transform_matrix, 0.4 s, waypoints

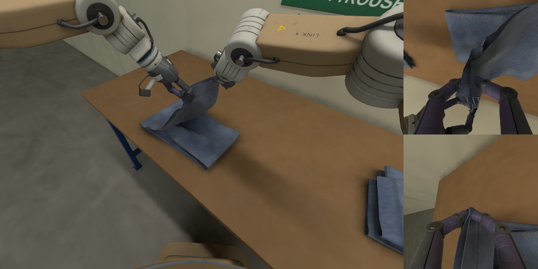R 653 -28 1007, 79 8 -61, -46 -58 -67, 0, tips 0 -10 145, 0 5 144. L 531 74 1003, 17 -52 -84, 58 74 -34, 2, tips 0 10 143, 0 -8 143. Base. Head 3 49. Camera 106 6 1319, 66 4 -75, 6 -100 0
right matrix: 0.404 -0.459 0.791 0.653 -0.810 -0.581 0.076 -0.028 0.425 -0.672 -0.607 1.007; gripper: 0.000; thumb: 0.000 -0.010 0.145; index: 0.000 0.005 0.144
left matrix: -0.797 0.579 0.172 0.531 0.428 0.742 -0.517 0.074 -0.427 -0.338 -0.839 1.003; gripper: 0.002; thumb: 0.000 0.010 0.143; index: 0.000 -0.008 0.143
base: 0.000 0.000 0.000
head: 0.058 0.848

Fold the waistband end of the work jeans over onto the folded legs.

right matrix: 0.404 -0.460 0.791 0.645 -0.810 -0.581 0.076 -0.038 0.425 -0.671 -0.607 0.990; thumb: 0.000 0.005 0.138; index: 0.000 -0.014 0.134
left matrix: -0.777 0.595 0.203 0.523 0.452 0.753 -0.478 0.064 -0.438 -0.280 -0.854 0.989; gripper: 0.000; thumb: 0.000 -0.016 0.127; index: 0.000 0.029 0.116
